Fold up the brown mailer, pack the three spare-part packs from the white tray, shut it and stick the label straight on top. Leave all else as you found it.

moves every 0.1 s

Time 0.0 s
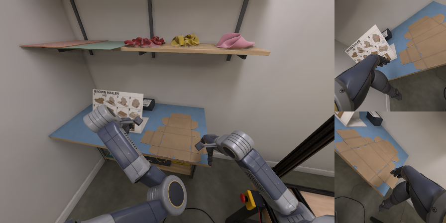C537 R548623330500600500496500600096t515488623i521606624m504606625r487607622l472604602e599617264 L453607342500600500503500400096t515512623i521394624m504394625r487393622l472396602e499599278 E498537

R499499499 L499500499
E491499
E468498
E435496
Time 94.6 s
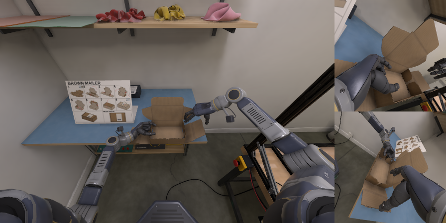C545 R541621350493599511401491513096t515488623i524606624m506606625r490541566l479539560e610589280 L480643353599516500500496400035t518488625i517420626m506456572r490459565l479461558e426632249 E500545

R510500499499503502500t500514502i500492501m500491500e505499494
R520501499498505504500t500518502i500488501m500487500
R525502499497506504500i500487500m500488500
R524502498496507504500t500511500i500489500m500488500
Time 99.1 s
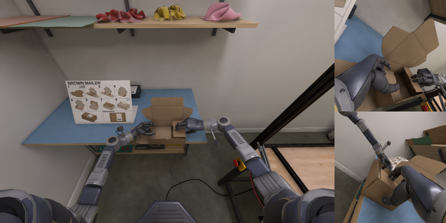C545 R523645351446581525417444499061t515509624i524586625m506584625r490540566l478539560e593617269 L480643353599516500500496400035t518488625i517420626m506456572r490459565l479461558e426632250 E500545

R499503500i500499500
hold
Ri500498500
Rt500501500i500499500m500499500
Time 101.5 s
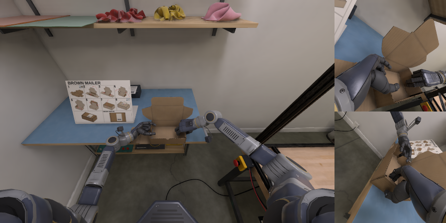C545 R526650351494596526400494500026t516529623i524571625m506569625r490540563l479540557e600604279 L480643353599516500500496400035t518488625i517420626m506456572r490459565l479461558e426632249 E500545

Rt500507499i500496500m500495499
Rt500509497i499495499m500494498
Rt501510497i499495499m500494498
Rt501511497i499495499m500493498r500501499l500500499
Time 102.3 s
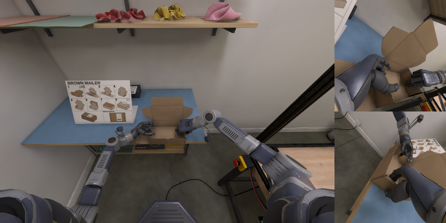C545 R526651351499596526400499500019t516532623i523567625m506566624r490541561l479540555e600602281 L479643353599516500501496400035t518488625i516420626m506456572r490459565l479461558e426633249 E500545

R501502499500500489500t501516495i500494499m499491498
R502502499500500493500t501518494i499493498m500491497r499501499 L500506499
Rt501519493m500490497
R503503500t501520492i499492498
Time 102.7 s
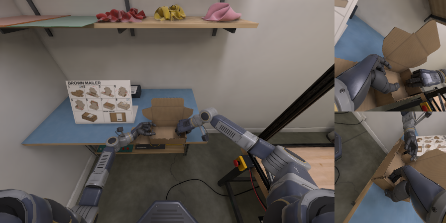C545 R526650351508596527400509500019t516532623i523567624m506566624r490542559l479541554e600599284 L480643353599516500501495400033t519487625i517420626m506456572r490459565l479461558e427633249 E500545

Rt501521492m500489496
Ri500492498
R502503500499501498500t501522491i500491498m500488496
Rt501524491
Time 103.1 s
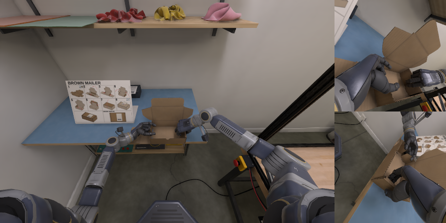C545 R526650351508596526400509500019t516532623i523566624m506565624r490542559l479541554e600599285 L480643353599516500501495400033t519487625i517420626m506456572r490459565l479461558e427633249 E500545

Rt501525490i499490498m500487496
R503503499t502526489r500500499
hold
R503502499t502527488i499488497m499485495l500500499
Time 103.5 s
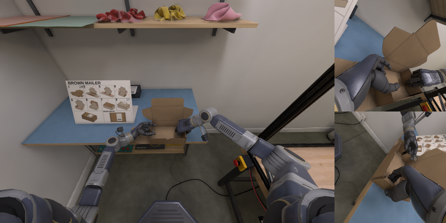C545 R526650351508596526400509500018t516533623i524566625m506566625r490542559l479541554e600599284 L480643353599516500501495400033t519487625i517420626m506456572r490459565l479461558e427633249 E500545

Rt502528487m499485494
R502501499
Rt502530486i498487496m500484494r500501499
R502500500
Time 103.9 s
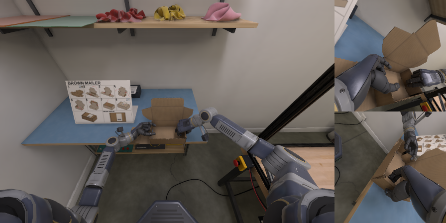C545 R526650351509596526400509500015t516534623i523565624m506564624r490542558l478541553e600599284 L480643353599516500501495400034t519487625i517420626m506456572r490459565l479461558e427633249 E500545

R502500500500500499500t502531485i498487496m499484494l500500499
Rt502533484i498486496m499483493r500500499
R499499499t502527487i499489497m499487495l500501499
Rt502528486i499492498m500489496r500500499
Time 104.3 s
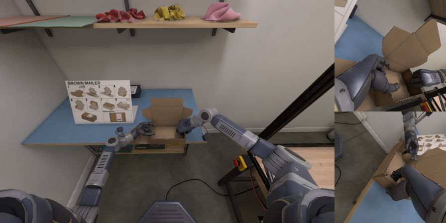C545 R527650351510596526401510500004t516539622i522558623m506558623r490543557l478542552e600599284 L479643353599516500501495400034t519487625i517420626m506456572r490459565l479461558e426633249 E500545

Rt503532482i499490496m499487494
Rt503533481i499489496
Rt504536479i499486495m499483492l500500499
R499504499498500504500r500500499
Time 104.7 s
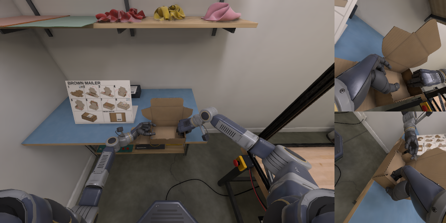C545 R527650351509596526400509500003t516539622i523558624m508557623r490543556l478542551e600599284 L479643353599516500501495400034t519487625i517420626m506456572r490459565l479461558e426633249 E500545

R500510499495500510500
R501513498495500509500
R500517498t504536479i497485493
R500522498
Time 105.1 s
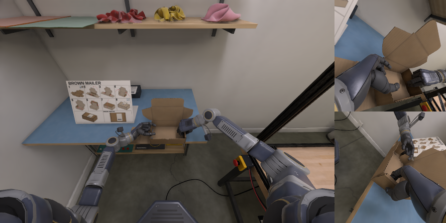C545 R527651352500597524400500499003t517538623i524556623m509555623r490544555l478542551e600602283 L480643353599516500501495400035t519487625i517419626m506456573r490459565l479461558e427633250 E500545

R500526498e496507498
R501527497
hold
hold
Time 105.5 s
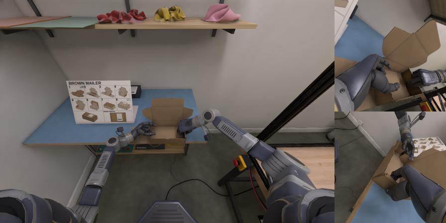C545 R527652352500597524400500500003t517537623i524555623m509555623r490544555l478542550e600602284 L480644353599516500501495400034t520487625i517419626m506456573r490459565l479461558e427633251 E500545

hold
hold
R501520497t504534483i497490495m496487493 L500501502
R500514497t501515495i499496499m498495498 L500496502
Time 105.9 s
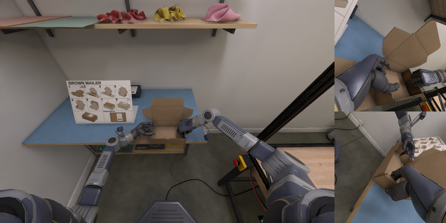C545 R527651352501597524400501499003t516537623i524555623m506555623r490544555l478542550e600601284 L480643353599516500501495400034t518487625i516419626m506456573r490459565l479461558e427633250 E500545

R499508498t500499500i501500500m501500500 L499491501
R499502498t500498500i501502500m503501500 L498488500
R499500498t500498500i500503500m502503500r500500501 L498484496t499502500i500498500m500500502r500501501l500500501
R500499498t501497500i500504500m501504500 L498480492
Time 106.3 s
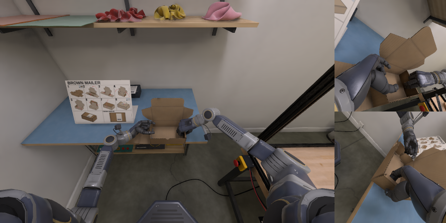C545 R527651350500598521400501499010t516533623i524558623m509557623r490543555l478542550e600601282 L479637351599515500501494400037t515489625i515418626m506456574r490460565l479461559e426633247 E500545

R501499498t500494500i500506501m501508501r500498503l501499503 L498479490
R501498498i500506502m499508502r500498507 L498481490
Rt499496501i499505502r500498504l501498506 L499489494
Rt499499501m497503501r500499508l500499503
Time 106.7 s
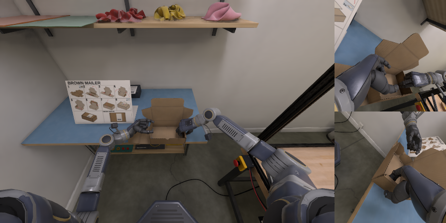C545 R527650350500598521400500500023t516527624i524565625m509565625r490541560l478540555e600601282 L478631349599515500501494400038t515490625i515417626m506456574r490460566l478461559e428633245 E500545

Ri500502500r500499507
Ri500501500r500499508l500500502
Ri500501500r500500506 L500500499
Rr500501506
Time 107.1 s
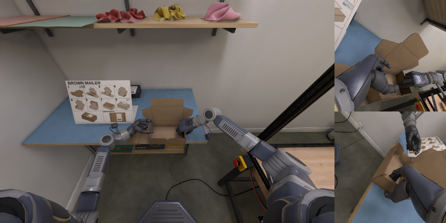C545 R527650350499598522400500500024t515527624i524566625m507566625r490540566l478540558e600601282 L478631349599515500501494400038t515490625i515417626m506456574r490460566l478461559e428633245 E500545

Rl501500502
hold
L499500499
Rr499501504l500499501
L500500499
hold
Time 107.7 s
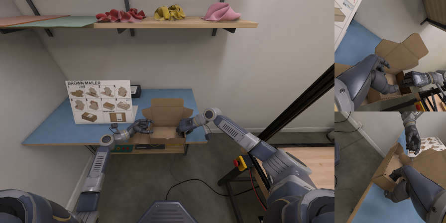C545 R527650350499598522400499500024t515527624i524566625m507566625r490540567l479539560e600601282 L478631349599515500501494400038t515490625i515417626m506456574r490460566l478461559e428633245 E500545

Rr500501503 L500500500502503502500t500492500i500507500e489497505
L499499500507507507500t500488500i500510500
L497498501510510510500i500511500
L498497501511512510500t500490500
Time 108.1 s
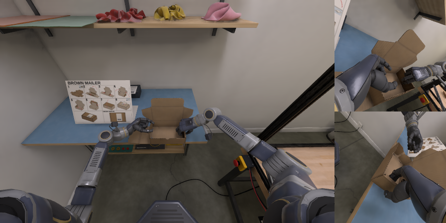C545 R527650350499598522400499500024t515527624i524566625m507566625r490540567l479539560e600601282 L477631349596526491490505401022t515479625i515427626m506456574r490460566l478461559e422631249 E500545

Rr500501502 L499497500511512511500t500497500i500507500
L499498500511511511500t500496500
L499498500511511510500t500497499i500507499
L499498500511511510500t500498499i500501499
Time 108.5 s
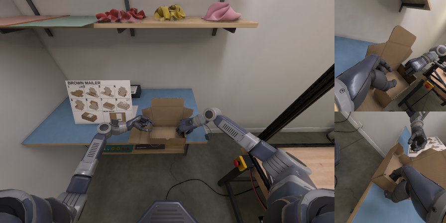C545 R527650350499598522400499500024t515527624i524566625m507566625r490540566l479539560e600601282 L477630348589541482473517405015t515475625i515433626m506456574r490460566l478461559e415627257 E500545

L499497500511511511500t500499500
Rr500500502 L499497499511511511500
L499498499511511510500
L500498499511512510500
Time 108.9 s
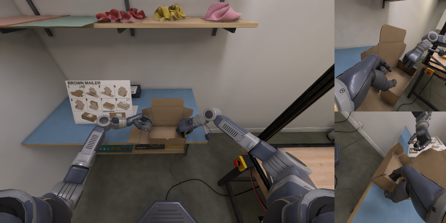C545 R527650350499598522400499500024t515527624i524566625m507566625r490540566l479539560e600601282 L476630348576560476452527417014t515474625i515433625m506456575r490460566l478461559e410622264 E500545

L500498500511512511500e489485517
L500498500511511511500
L500498499511511510500
L500498498511511510500
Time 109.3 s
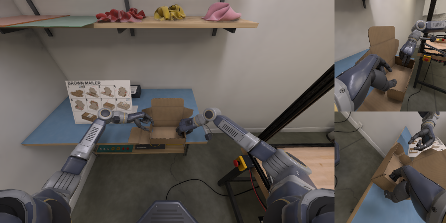C545 R527650350499598522400499500024t515527624i524566625m507566625r490540566l479539560e600601282 L475630348561576475434531432014t515474625i515433625m506456575r490460566l478461559e407616271 E500545

Rr500500503 L500498498511511511500
L500498498511511511500
L500498499511511510500
L500498499511512510500
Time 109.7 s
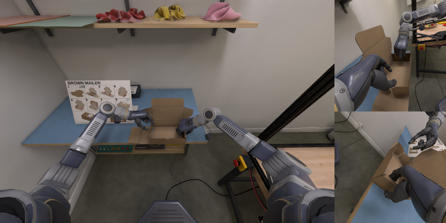C545 R527650350499598522400499500024t515527624i524566625m507566625r490540566l479539560e600601282 L475630348544588480419529450014t515474625i515433625m506456575r490460566l478461559e405612276 E500545

L500498498511512511500
L501498498511511511500e495487511
L501499498511511510500
L500500498511511510500
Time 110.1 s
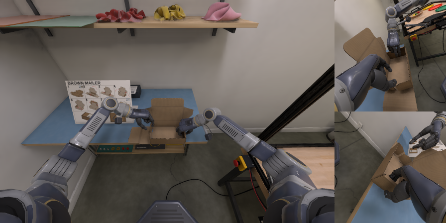C545 R527650350499598522400499500024t515527624i524566625m507566625r490540566l479539560e600601282 L474630348526596490407522470014t515474625i515433625m506456575r490460566l478461559e403606281 E500545

L500500497511511511500
L500500497511511511500
L500500498511511510500
L500501498511511510500
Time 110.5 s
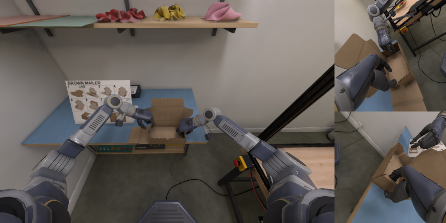C545 R527650350499598522400499500024t515527624i524566625m507566625r490540566l479539560e600601282 L473630347510599504401510489014t515474625i515433625m506456575r490460566l478461559e402603284 E500545

L500508497510510510500
L500519497508509508500e499499500
L500519498505506505500
L499510499
